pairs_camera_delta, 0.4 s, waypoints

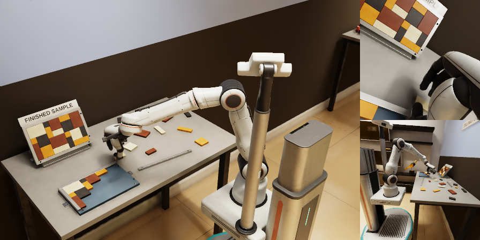R -303 153 1826, -8 80 59, -53 -54 66, 17, tips 24 39 155, 24 94 156, 9 61 105, -14 58 93, -31 55 85. Base. Camera 1982, 2 -86 -52

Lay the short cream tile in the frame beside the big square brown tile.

position x=+20 y=+5 z=+53 rotation rx=-2.2 ry=+4.1 rz=+0.1 grip=-1 thumb thumb_x=+0 thumb_y=+0 thumb_z=+0 index index_x=+0 index_y=+0 index_z=+0 middle middle_x=+0 middle_y=+0 middle_z=+0 ring ring_x=+0 ring_y=+0 ring_z=+0 little little_x=+0 little_y=+0 little_z=+0 | base forward=+0 left=+0 turn_left=+0.0
